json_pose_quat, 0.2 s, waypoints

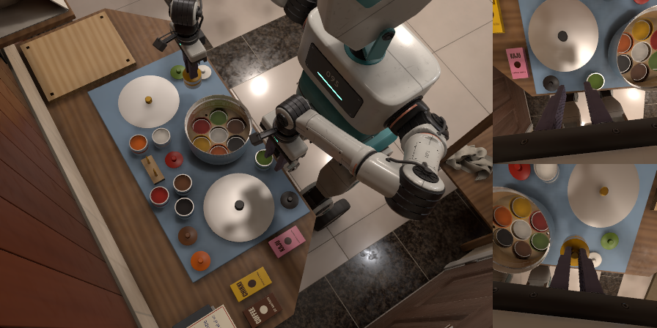R 374 -325 167, -1 0 -100, -8 -100 0, 14. L 345 52 190, 5 0 -100, 0 -100 0, 36. Base. Camera 711 334 1259, -26 -27 -93, -82 57 6
{"right": {"position": [0.374, -0.325, 0.167], "rotation": [0.000, 0.999, -0.040, -0.005], "gripper": 0.014}, "left": {"position": [0.345, 0.052, 0.190], "rotation": [0.000, -1.000, 0.000, -0.027], "gripper": 0.036}, "base": [0.000, 0.000, 0.000]}

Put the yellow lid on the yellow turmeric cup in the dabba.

{"right": {"position": [0.397, -0.276, 0.176], "rotation": [-0.001, 1.000, -0.027, -0.001], "gripper": 0.000}, "left": {"position": [0.339, 0.078, 0.149], "rotation": [-0.002, -0.999, 0.000, -0.036]}}
